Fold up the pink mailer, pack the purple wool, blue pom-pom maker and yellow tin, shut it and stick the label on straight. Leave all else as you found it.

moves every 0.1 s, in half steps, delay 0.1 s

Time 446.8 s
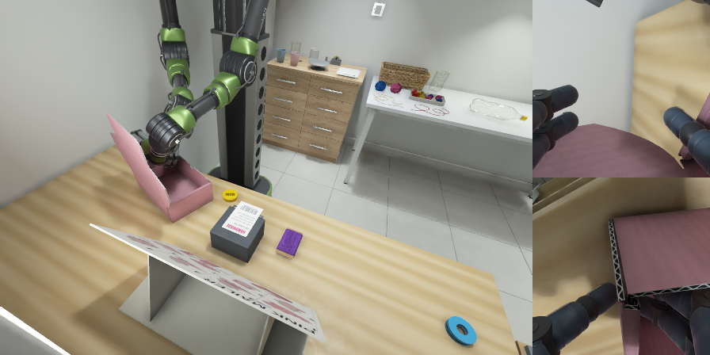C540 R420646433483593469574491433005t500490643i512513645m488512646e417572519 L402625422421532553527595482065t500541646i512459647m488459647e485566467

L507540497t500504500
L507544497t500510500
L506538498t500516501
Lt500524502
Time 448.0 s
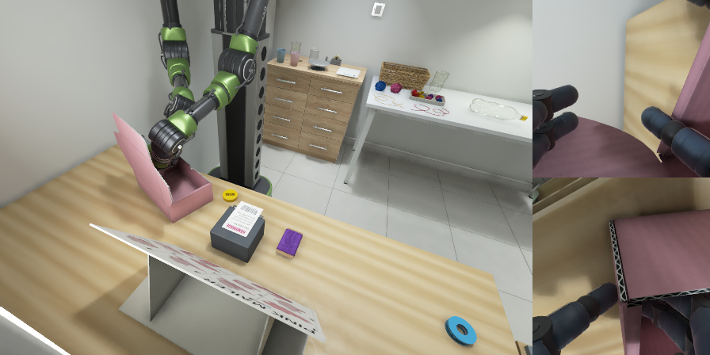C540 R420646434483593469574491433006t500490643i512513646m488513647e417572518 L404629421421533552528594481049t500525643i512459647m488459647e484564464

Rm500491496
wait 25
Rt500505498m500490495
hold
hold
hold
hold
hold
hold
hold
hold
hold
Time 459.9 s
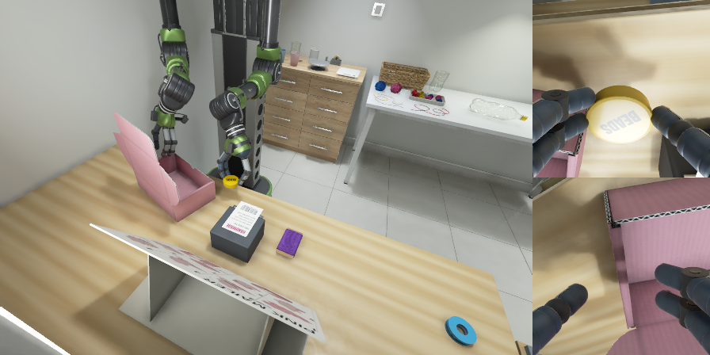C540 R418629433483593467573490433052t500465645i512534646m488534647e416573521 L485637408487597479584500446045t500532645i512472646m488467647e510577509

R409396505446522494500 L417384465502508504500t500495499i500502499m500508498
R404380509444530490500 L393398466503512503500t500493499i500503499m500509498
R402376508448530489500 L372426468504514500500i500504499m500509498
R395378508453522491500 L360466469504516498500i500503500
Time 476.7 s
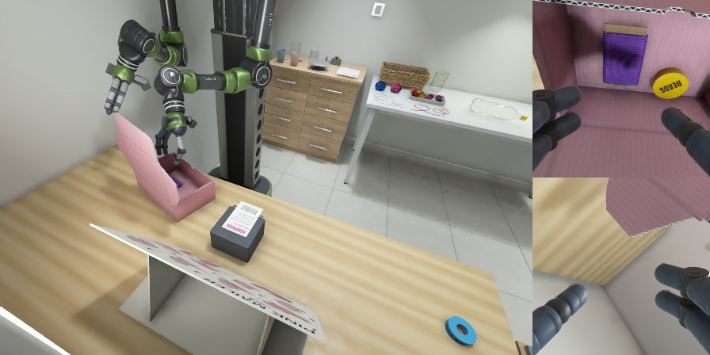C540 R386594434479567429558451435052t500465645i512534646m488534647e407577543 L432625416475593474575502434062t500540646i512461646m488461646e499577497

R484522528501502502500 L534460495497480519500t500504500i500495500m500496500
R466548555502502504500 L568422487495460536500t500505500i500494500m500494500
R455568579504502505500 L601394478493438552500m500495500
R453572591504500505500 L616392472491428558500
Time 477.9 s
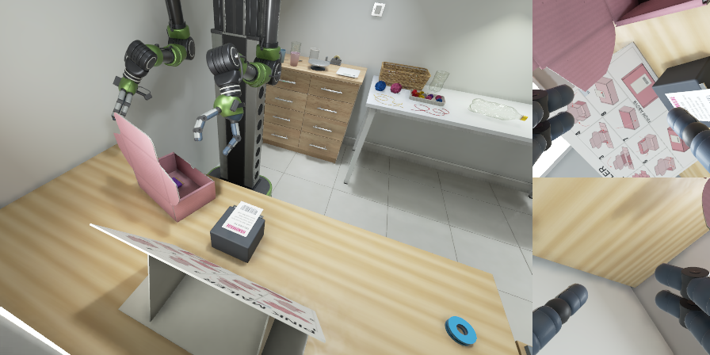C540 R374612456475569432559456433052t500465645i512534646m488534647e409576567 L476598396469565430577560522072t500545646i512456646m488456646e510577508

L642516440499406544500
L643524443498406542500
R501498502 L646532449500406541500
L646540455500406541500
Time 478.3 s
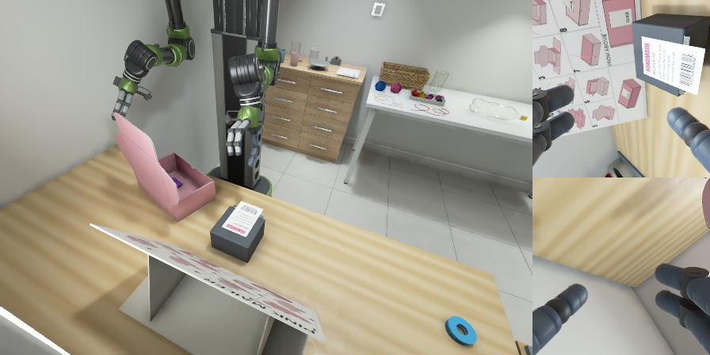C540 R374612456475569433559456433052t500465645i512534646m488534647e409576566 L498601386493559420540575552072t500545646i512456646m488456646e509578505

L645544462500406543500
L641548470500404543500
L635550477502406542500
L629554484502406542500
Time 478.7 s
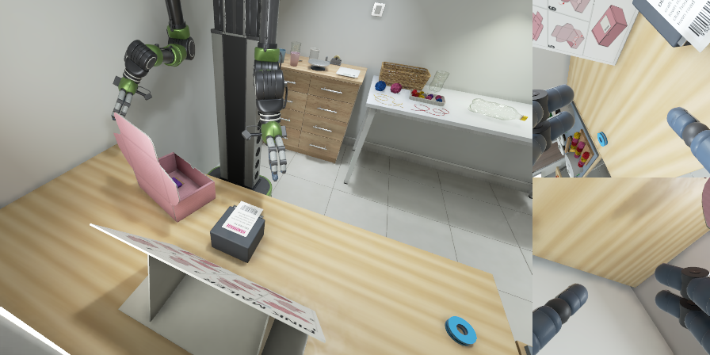C540 R374612456475569433559456433052t500465645i512534646m488534647e409576566 L522608380520561423492579561072t500545646i512456646m488456646e509577497

L624556490502406542500
L615556496503406544500
L601554499504408546500
L590554502504408546500
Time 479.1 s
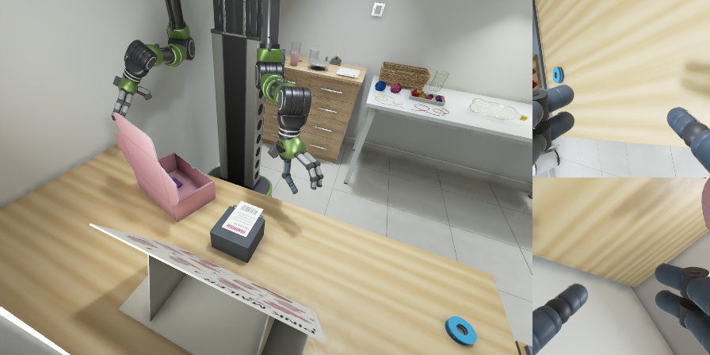C540 R374612456475569433559456433052t500465645i512534646m488534647e409576567 L542617378540569440445570545072t500545646i512456646m488456646e512576488

L575552504503410549500
L560548504503410550500
L543542500504412552500
L526536496505412554500
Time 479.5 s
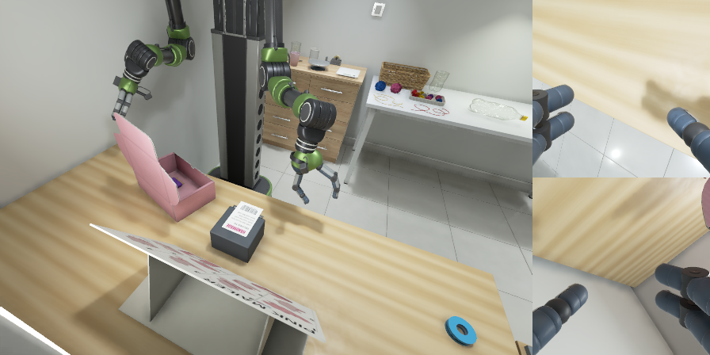C540 R374612456475569433559456433052t500465645i512534646m488534647e409576567 L554626378544582463414551511072t500545646i512456646m488456646e517574480

L506528489505414559500
L489520483504416561500
L467510472502420564500
L456500466502426564500
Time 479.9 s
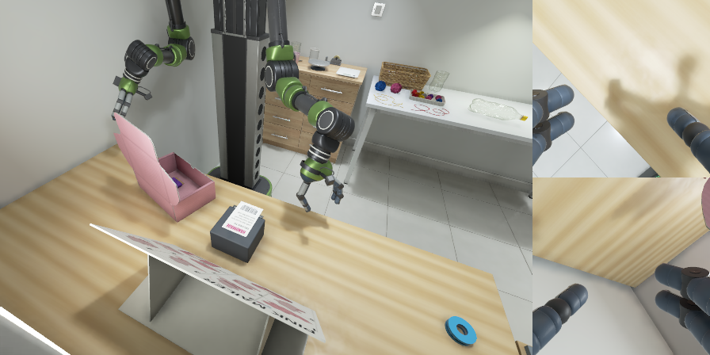C540 R374612455475569433559456433052t500465645i512534646m488534647e409576567 L555631376528595483408522468072t500545646i512456646m488456646e522570472

L460494471502448547500
L476494484501470528500
hold
hold
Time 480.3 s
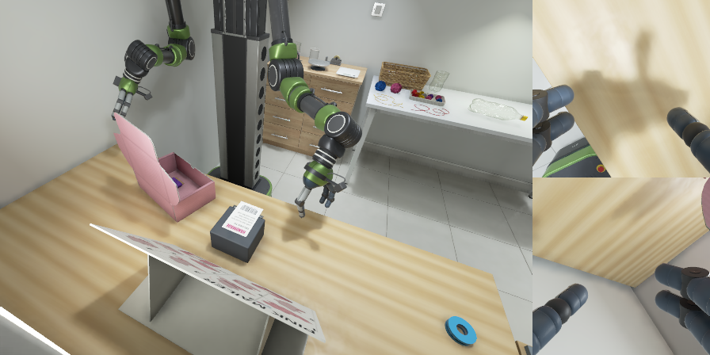C540 R375612455475569433559456433052t500465645i512534646m488534647e409576567 L549632372508599490417501444072t500545646i512456646m488456646e525568467

hold
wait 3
R497500503 L497498503
hold
hold
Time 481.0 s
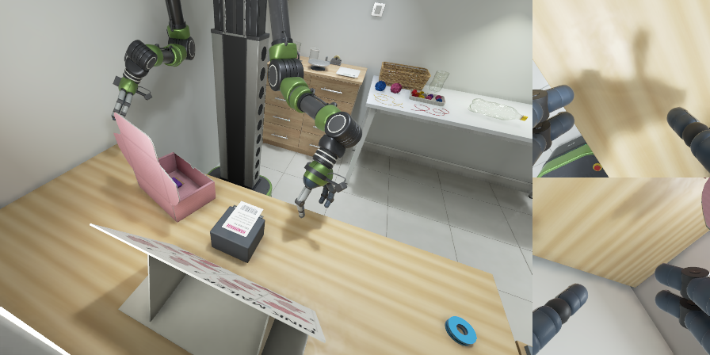C540 R374612456475569433559456433052t500465645i512534646m488534647e409576567 L549631372507599490418500443072t500545646i512456646m488456646e525568467

hold
hold
B500502500
B502507500
B504516499
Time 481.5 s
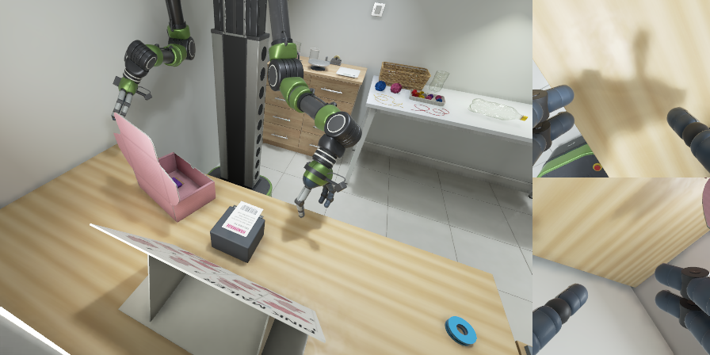C540 R374612456475569433559456433052t500465645i512534646m488534647e410576567 L549631372507599490418500443072t500545646i512456646m488456646e525568467

B506525499
B508533499
B511541498
B512548498
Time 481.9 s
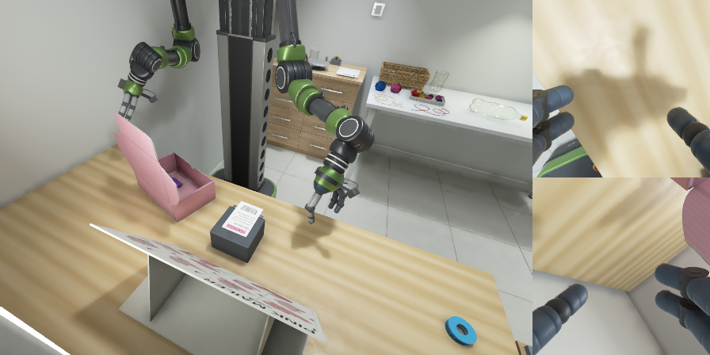C540 R383612449475569432559456433052t500465645i512534646m488534647e417576561 L557631365507599490418500443072t500545646i512456646m488456646e532568461

B513553498
R503498501 B515558498
B516562497
B517565497
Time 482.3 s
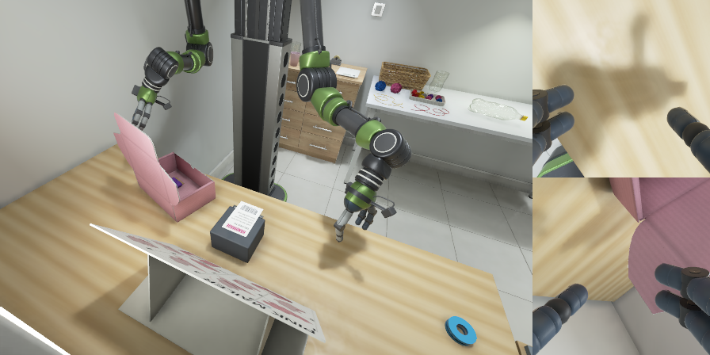C540 R401612436474569433559456432052t500465645i512534646m488534647e434576548 L574631351507599489417500444072t500545646i512456646m488456646e549568448

B517567497
B517568497
B517567497
B516565497
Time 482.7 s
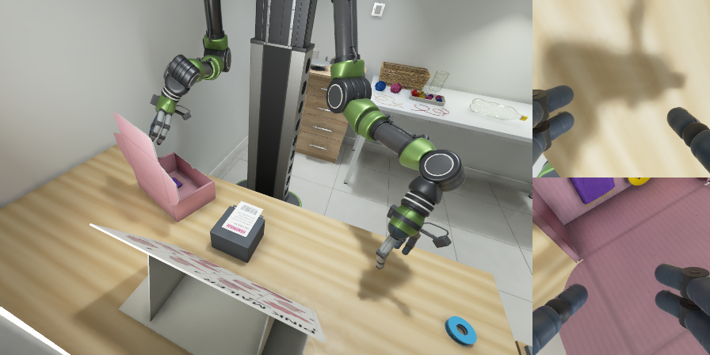C540 R423612419474569433558456432052t500465645i512534646m488534647e457576531 L595632332507599490417500445072t500545646i512456646m488456646e571568430

B516562497
B514558498
B514552498
B512547498
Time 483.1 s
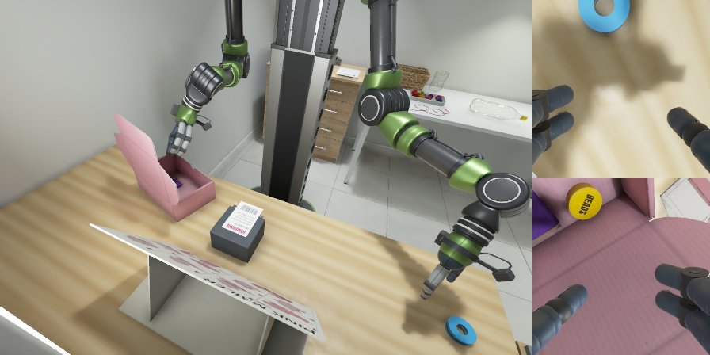C540 R442612403473569433558456431052t500465645i512534646m488534647e478576516 L614632316507599490416500445072t500545646i512456646m488456646e591568413

B510540498
B508533499
B506524499
B504516499
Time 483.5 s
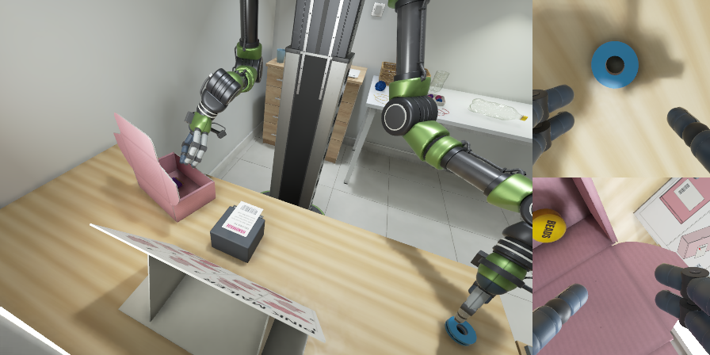C540 R455612394473569433557456431052t500465645i512534646m488534647e492576505 L626632305507599490416500446072t500545646i512456646m488456646e604568402

hold
hold
hold
L499496509 B500500500
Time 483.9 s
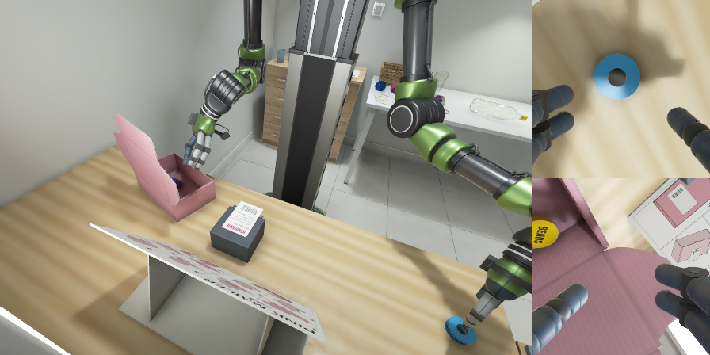C540 R456612392473569433557456431052t500465645i512534646m488534647e495576502 L628631304507599490416500446072t500545646i512456646m488456646e607568400

L503500512
hold
L501500508
hold
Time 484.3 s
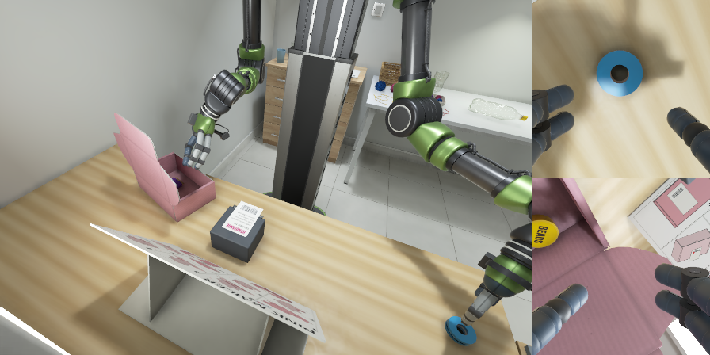C540 R456612392473569433557456431052t500465645i512534646m488534647e495576502 L628632305507599490416500446072t500545646i512456646m488456646e607569400

hold
hold
hold
L507540491
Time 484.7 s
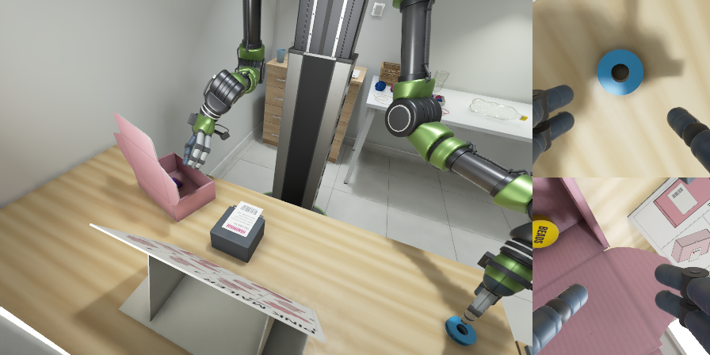C540 R456612392473569433557456431052t500465645i512534646m488534647e495576502 L628631305507599490416500446072t500545646i512456646m488456646e607569401

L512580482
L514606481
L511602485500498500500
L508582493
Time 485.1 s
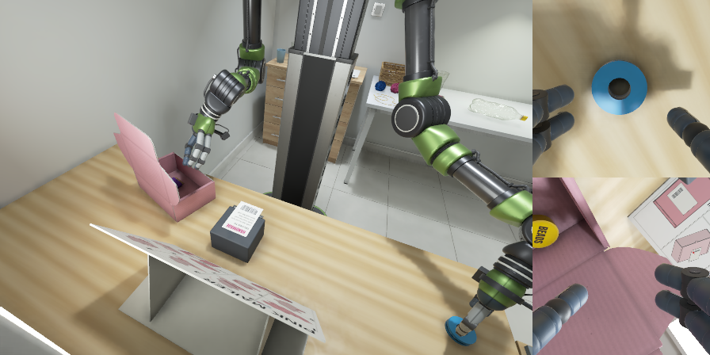C540 R456612392473569433557456431052t500465645i512534646m488534647e495576502 L629643303506599490416500446072t500545646i512456646m488456646e609566396

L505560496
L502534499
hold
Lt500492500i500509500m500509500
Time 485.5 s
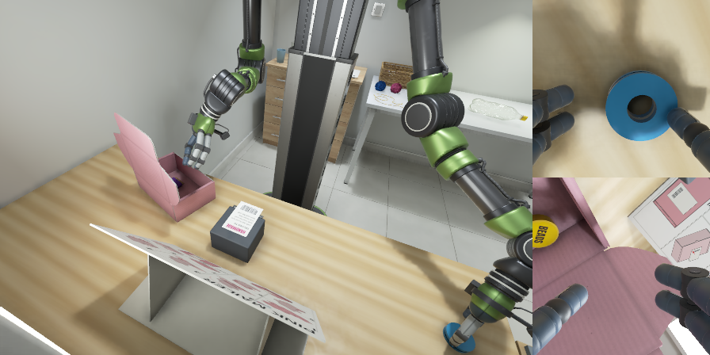C540 R456612393473569433557456431052t500465645i512534646m488534647e495576502 L630651301506599489416499445072t500545645i512456646m488456646e612562390

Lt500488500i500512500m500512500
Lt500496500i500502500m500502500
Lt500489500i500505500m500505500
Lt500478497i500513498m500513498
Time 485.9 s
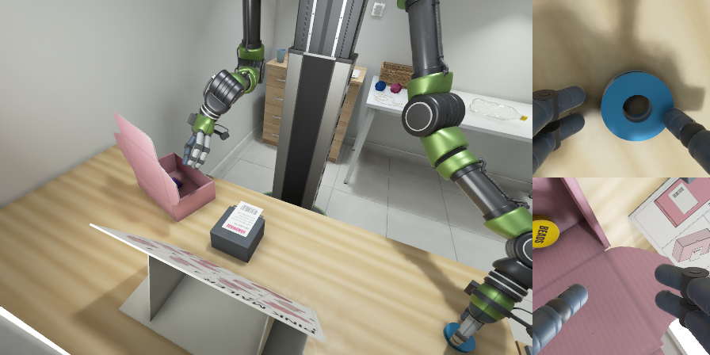C540 R456612392473569433557456431052t500465645i512534646m488534647e495576502 L630651301505599488416498445061t500541645i512463646m488463647e612562390

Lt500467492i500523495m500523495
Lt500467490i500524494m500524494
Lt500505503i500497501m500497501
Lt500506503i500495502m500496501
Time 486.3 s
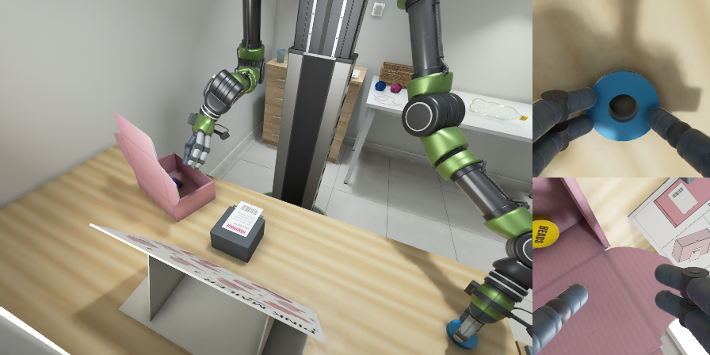C540 R456612393473569433557456431052t500465645i512534646m488534647e495576502 L630651301506599488416499445039t500528643i512473645m488472646e612562390

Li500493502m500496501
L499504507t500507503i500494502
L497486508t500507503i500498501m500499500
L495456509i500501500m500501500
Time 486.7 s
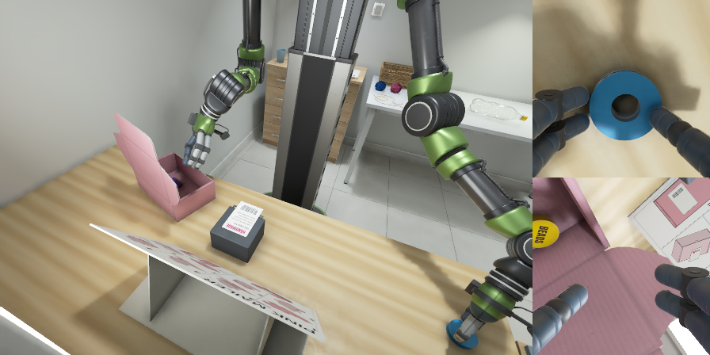C540 R456612393473569433557456431052t500465645i512534646m488534647e495576502 L631651301506599488417499445047t500531645i512466647m488468647e612562390

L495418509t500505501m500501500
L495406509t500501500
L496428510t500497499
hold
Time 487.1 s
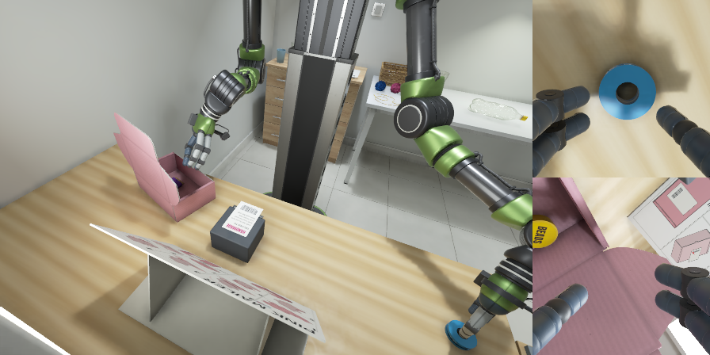C540 R456612392473569433557456431052t500465645i512534646m488534647e495576502 L630641302507599489416500445051t500536647i512468647m488468647e610566395

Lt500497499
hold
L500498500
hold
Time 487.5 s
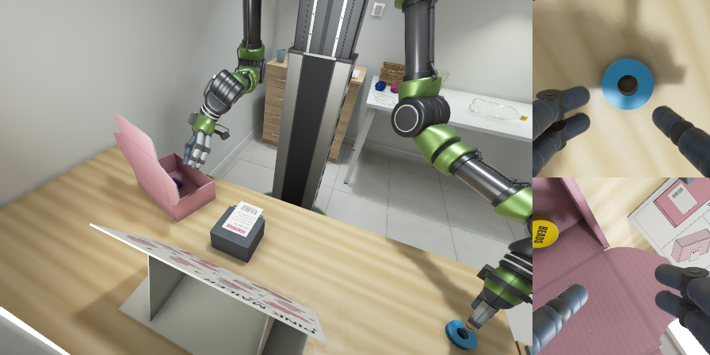C540 R456612392473569433557456431052t500465645i512534646m488534647e495576502 L630638302507599490416500445048t500533646i512468647m488468647e609567397

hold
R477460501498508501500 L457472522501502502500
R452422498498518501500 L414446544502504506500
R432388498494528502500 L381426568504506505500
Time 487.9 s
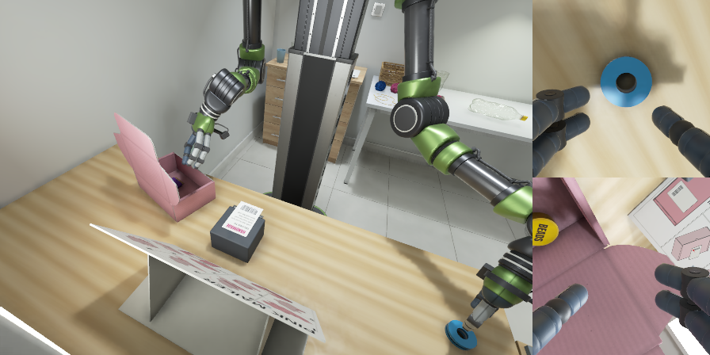C540 R455609392471569434556456430052t500465645i512534646m488534647e495576502 L627636303506599490416500445048t500533646i512468647m488468647e609567397

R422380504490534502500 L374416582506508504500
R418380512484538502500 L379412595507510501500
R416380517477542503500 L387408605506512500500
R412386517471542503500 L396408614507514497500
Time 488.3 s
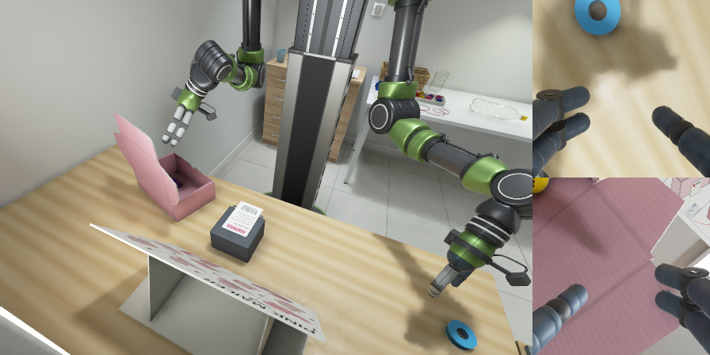C540 R443591392459565436543452424052t500465645i512534646m488534647e495577494 L608623316504600492414500449048t500533646i512468647m488468647e600573411

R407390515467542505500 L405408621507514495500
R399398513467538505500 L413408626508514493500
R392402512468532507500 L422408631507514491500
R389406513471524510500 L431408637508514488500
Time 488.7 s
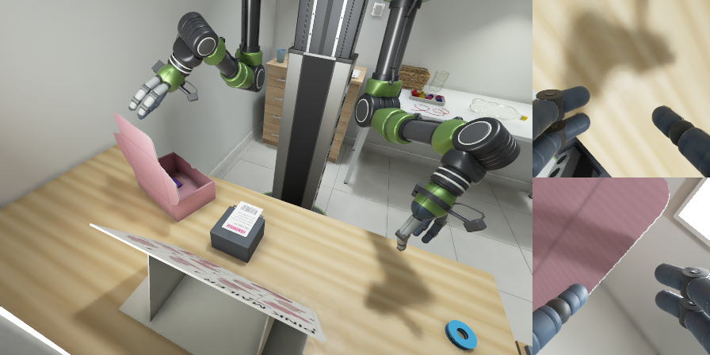C540 R428573394444553437528440425052t500465645i512534646m488534647e493578486 L593609334507600495410504456048t500533646i512468647m488468647e594577425

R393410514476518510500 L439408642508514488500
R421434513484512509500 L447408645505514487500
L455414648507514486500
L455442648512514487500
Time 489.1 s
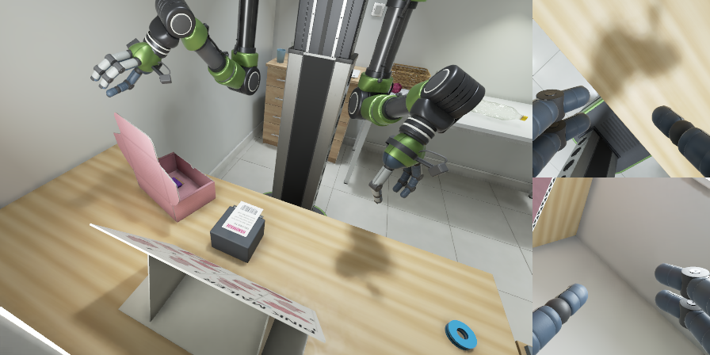C540 R412560396436543436523432430052t500465645i512534646m488534647e488577478 L583595356514599496408511463048t500533646i512468647m488468647e592578439

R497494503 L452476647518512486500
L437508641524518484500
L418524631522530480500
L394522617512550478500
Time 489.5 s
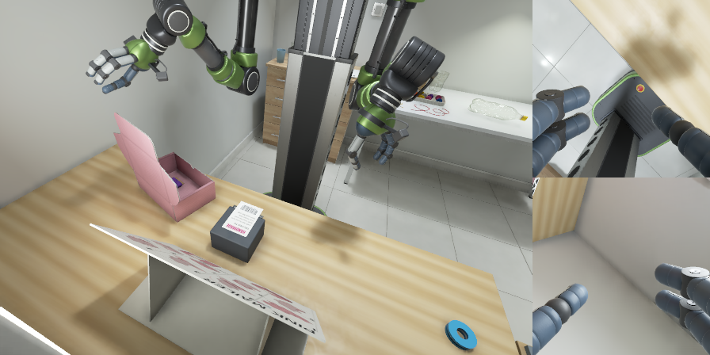C540 R411559397435542437523432431052t500465645i512534646m488534647e487577477 L575590379522597503407522472048t500533646i512468647m488468647e595576453

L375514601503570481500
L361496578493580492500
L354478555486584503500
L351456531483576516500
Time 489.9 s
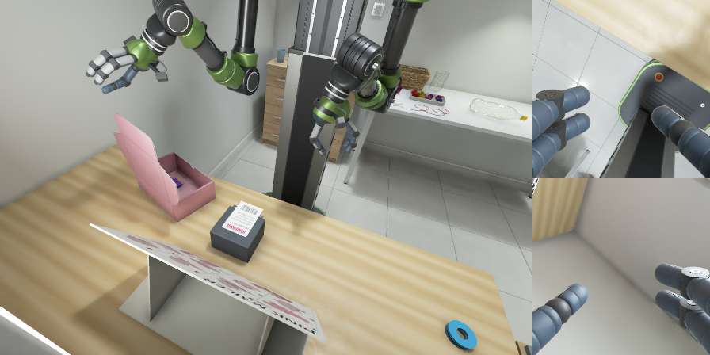C540 R410559396435542437523432431052t500465645i512534646m488534647e487577477 L556592393532595494405532506048t500533646i512468647m488468647e605575453

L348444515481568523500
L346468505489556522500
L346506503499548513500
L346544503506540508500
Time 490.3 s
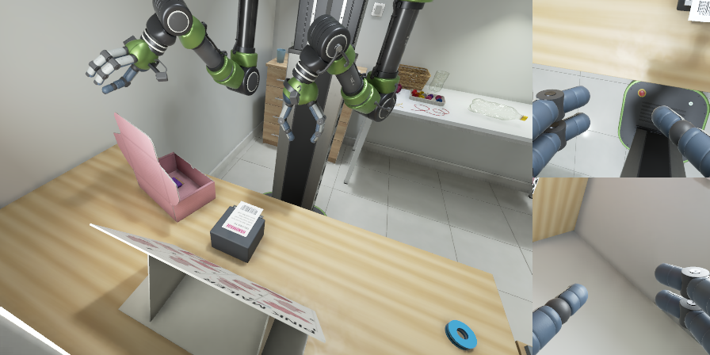C540 R410559396435542437523432431052t500465645i512534646m488534647e487577477 L532586395517596477411525537048t500533646i512468647m488468647e599577442

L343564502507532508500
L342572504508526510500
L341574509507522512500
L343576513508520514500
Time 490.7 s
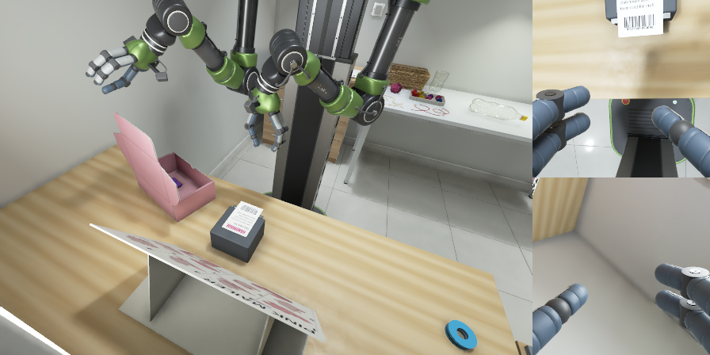C540 R410559396435542437523432431052t500465645i512534646m488534647e487577477 L508595396511597478418521553048t500533646i512468647m488468647e586577434

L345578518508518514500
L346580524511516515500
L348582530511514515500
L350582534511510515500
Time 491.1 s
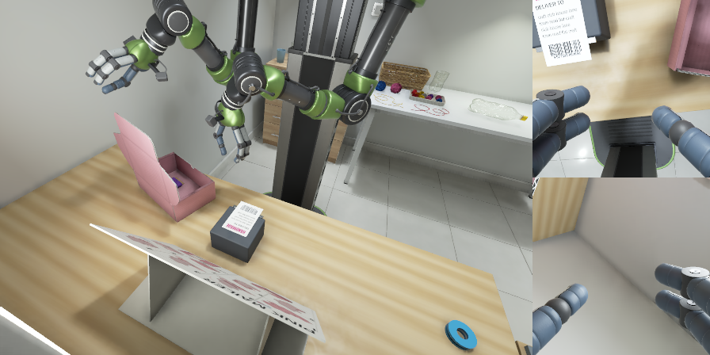C540 R410559397435542437523432431052t500465645i512534646m488534647e487577477 L483608399503598482422513562048t500533646i512468647m488468647e573575430

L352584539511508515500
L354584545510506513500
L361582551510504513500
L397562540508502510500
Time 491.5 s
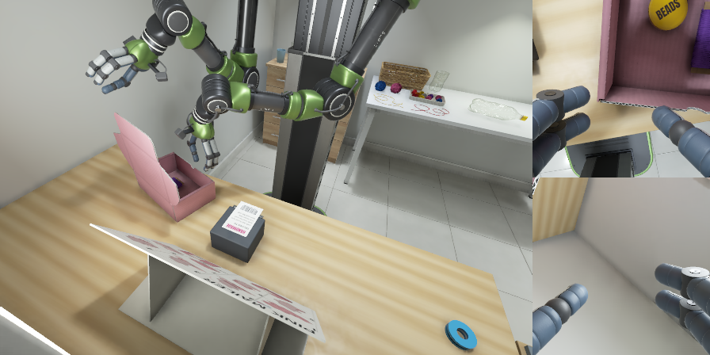C540 R410559397435542437523432431052t500465645i512534646m488534647e487577477 L459621405496599488425505566048t500533646i512468647m488468647e559571427

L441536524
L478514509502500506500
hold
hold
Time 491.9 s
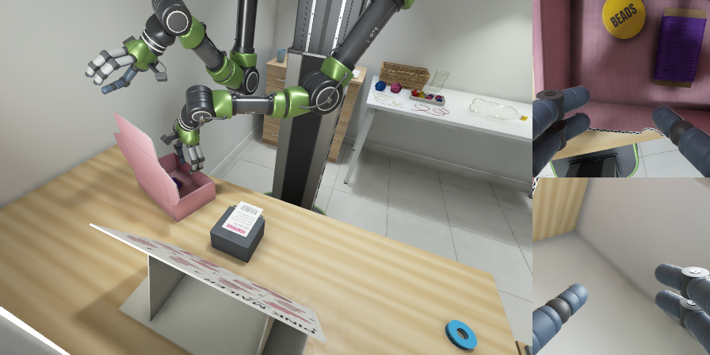C540 R410559397435542437523432431052t500465645i512534646m488534647e488577477 L449628409493599491425501566048t500533646i512468647m488468647e549566426

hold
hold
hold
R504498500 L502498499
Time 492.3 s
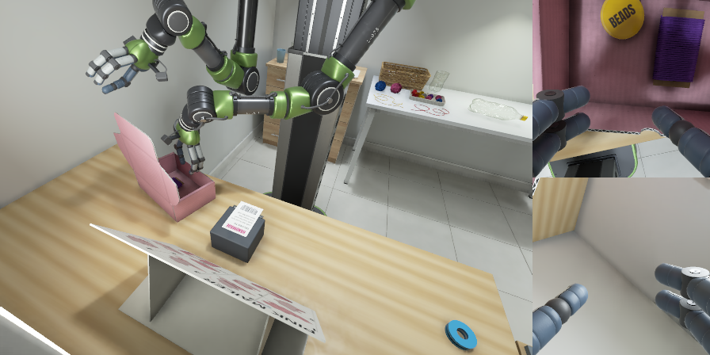C540 R410559397435542437523432431052t500465645i512534646m488534647e488577477 L449628409492599491425500566048t500533646i512468647m488468647e550566426

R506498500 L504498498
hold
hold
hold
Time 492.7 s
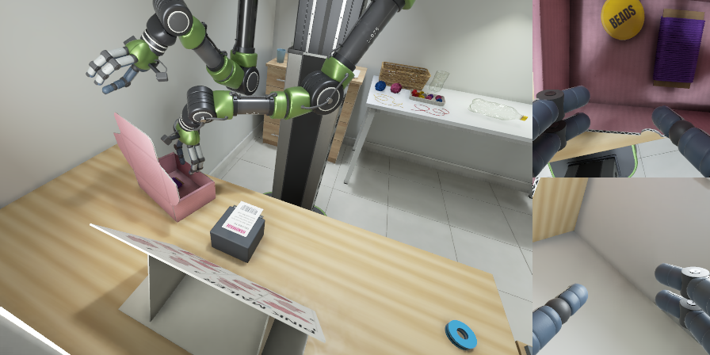C540 R411559396435542437523432431052t500465645i512534646m488534647e488577477 L449628409492599491425500566048t500533646i512468647m488468647e550566426

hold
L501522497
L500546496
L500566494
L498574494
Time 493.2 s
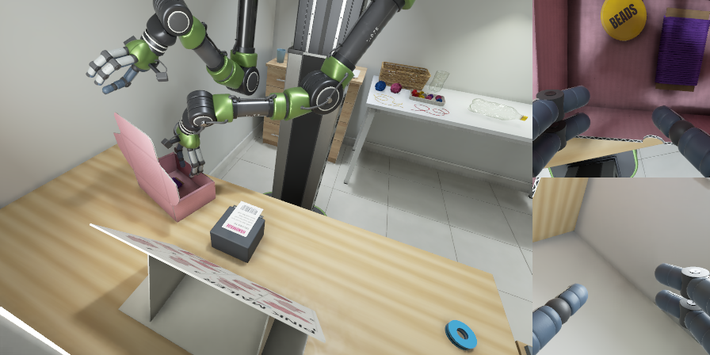C540 R411559396435542437523432431052t500465645i512534646m488534647e488577477 L449632408492599491425500566048t500533646i512468647m488468647e549566426

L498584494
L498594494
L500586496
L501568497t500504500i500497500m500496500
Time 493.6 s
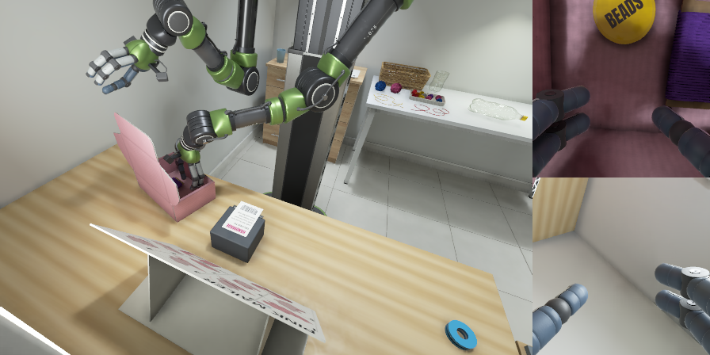C540 R411559396435542437523432431052t500465645i512534646m488534647e488577477 L448645407493599491425501566048t500533646i512468647m488468647e545564424

L502540499t500508500i500493500m500492500
hold
hold
L504500500
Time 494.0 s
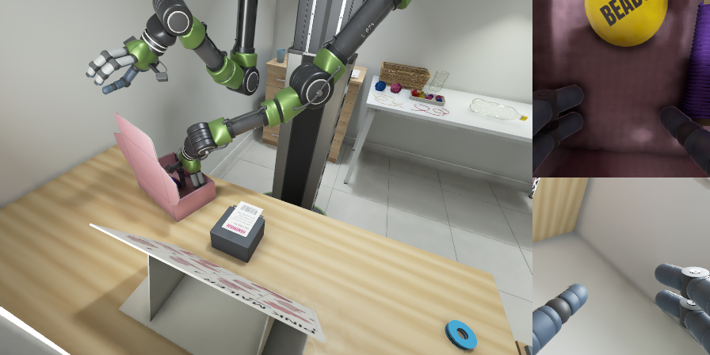C540 R411559396435542437523432431052t500465645i512534646m488534647e488577477 L448652407492599491425500566061t500540646i512462647m488462647e541561423

hold
L503494501
L503460503
L504422505
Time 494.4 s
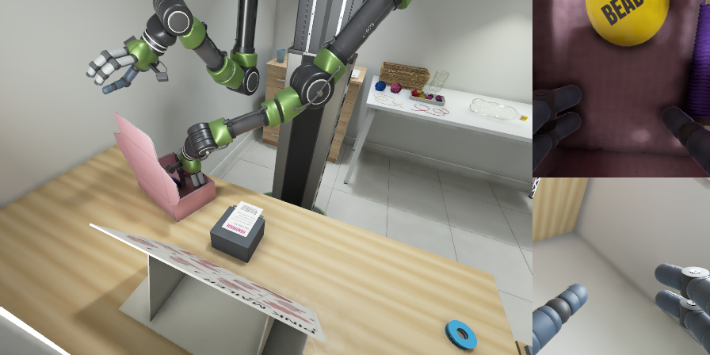C540 R411559396435542437523432431052t500465645i512534646m488534647e488577477 L448652407492599491425500566063t500541646i512461647m488461647e541561423

L507382506
L509366507
L509374507
L507398506i500499500
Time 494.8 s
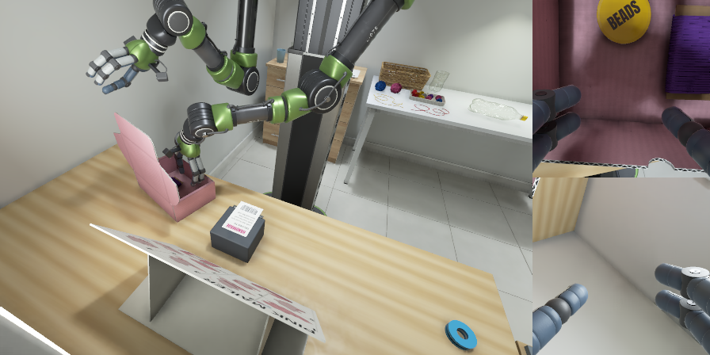C540 R411559396435542437523432431052t500465645i512534646m488534647e488577477 L448635408492599491425500566063t500541646i512461647m488461647e548565425

R503498501 L506434504
hold
L503486501
hold
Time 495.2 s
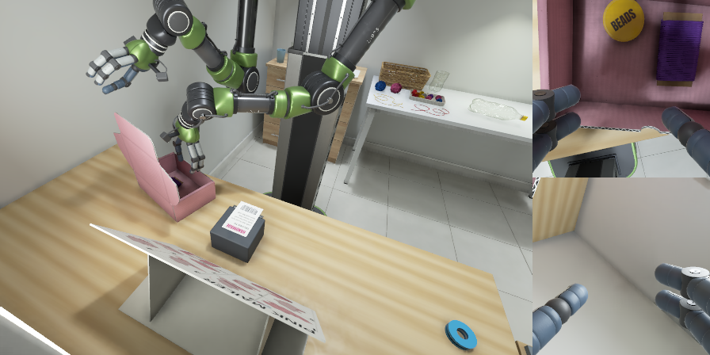C540 R411559396435542437523432431052t500465645i512534646m488534647e488577477 L449625408492599491425500566063t500541646i512460647m488461647e550567426

hold
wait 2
L536486461502492499500t500504500i500496500m500496500
L572472423504484498500t500505500i500495500m500495500
L605462392506476498500
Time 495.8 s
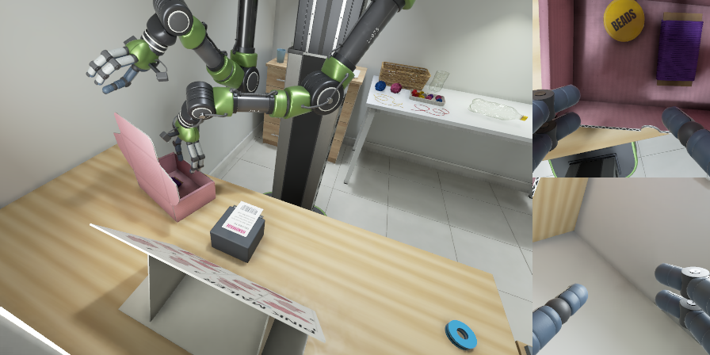C540 R411559396435542437523432431052t500465645i512534646m488534647e488577477 L449624408492599491425500566064t500541646i512460647m488460647e550567425

L622458385506474498500
L628456391506472498500
L633456398505474496500
L638456404503472497500
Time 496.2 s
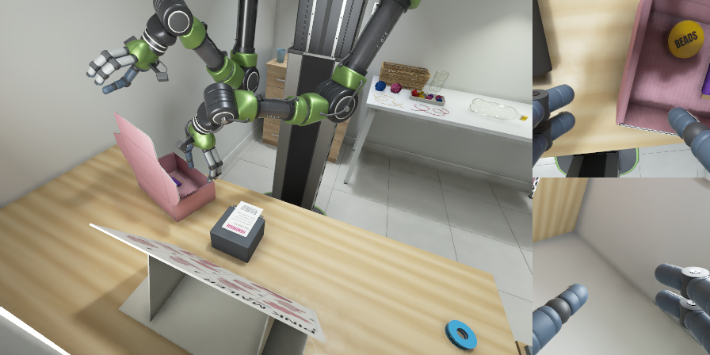C540 R411559396435542437523432431052t500465645i512534646m488534647e488577477 L466618390494600493417499555072t500545646i512456647m488456647e562571423

L642456409502472495500
L647458416500472496500
L649458421500472496500
L654460428498470494500
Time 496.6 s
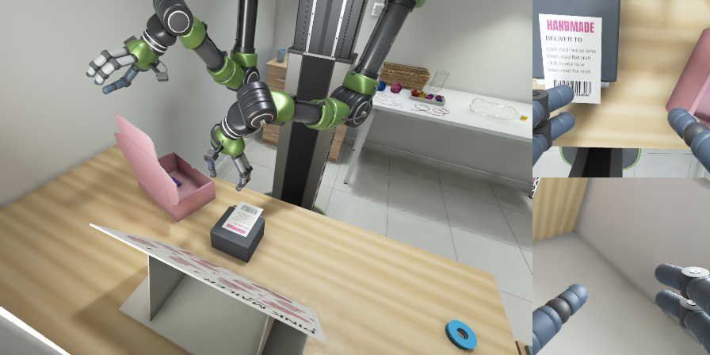C540 R411559396435542437523432431052t500465645i512534646m488534647e488577477 L488611375496600494409499542072t500545646i512456647m488456647e573574423

L656460432498470494500
L658464437495468493500
L659466439495468493500
L660470443494466492500
